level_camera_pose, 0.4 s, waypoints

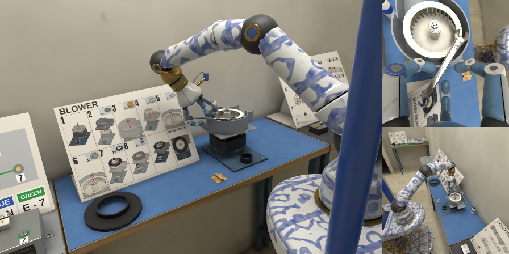R 36 371 934, 56 83 7, -3 10 -99, 38, tips 0 -28 133, 23 13 133, -23 14 133. Base. Camera 1351, -3 39 92, 100 7 0
R509593484556583507497510401038t500500500i500500500m500500500 B500500500

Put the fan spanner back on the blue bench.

R511591483529596502492505400039t500501500
